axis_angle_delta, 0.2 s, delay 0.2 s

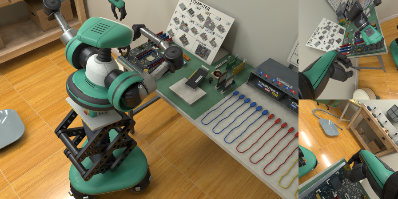R 359 199 885, 1 -2 -100, -45 89 -2, 7, tips 15 32 123, 15 64 125, 6 43 69, -10 40 61, -21 40 56. L 455 365 1025, 1 0 -100, -49 87 -1, 13, tips 15 -33 125, 24 -61 126, 7 -61 126, -10 -41 66, -21 -39 59. Base. Camera -416 -951 1964, 44 51 -74, 76 -65 -1

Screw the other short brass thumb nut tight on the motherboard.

right position: -0.2 0.0 0.2; rotation: 0.01 -0.01 -1.00 42.5; gripper: 0.0; thumb: 0.2 1.2 -0.4; index: 0.3 -1.8 -0.6; middle: 0.0 0.0 -0.5; ring: 0.0 0.1 -0.5; little: 0.0 0.1 -0.3
left position: 0.0 0.0 0.0; rotation: 0.96 0.28 -0.02 0.1; gripper: 1.4; thumb: 0.0 0.0 0.0; index: 0.0 0.0 0.0; middle: 0.0 0.1 0.0; ring: 0.0 0.0 0.0; little: 0.0 0.0 0.0
base: 0.0 0.0 0.0
